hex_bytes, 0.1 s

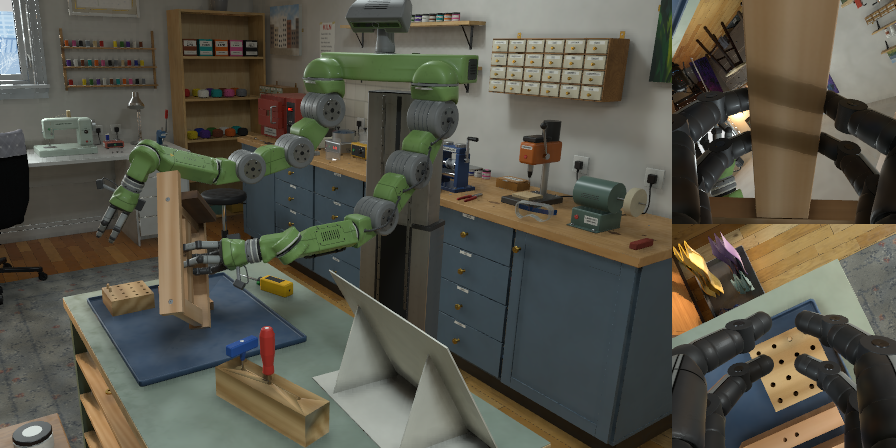R -641 519 1658, -47 87 -11, -16 3 99, 16, tips 19 -16 147, 18 16 147, -18 16 146, -18 -16 146. L -354 505 1403, -99 17 -2, -8 -55 -83, 42, tips 18 31 143, 18 -28 144, -18 -28 144, -18 30 145. Base. Camera 747, 0 28 96, 100 -2 0

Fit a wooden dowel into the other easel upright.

81480C82D7F07F17D7DFE800800800800800800800800800800800800800800800800800800C80800800800800800800800800800800800800800800800
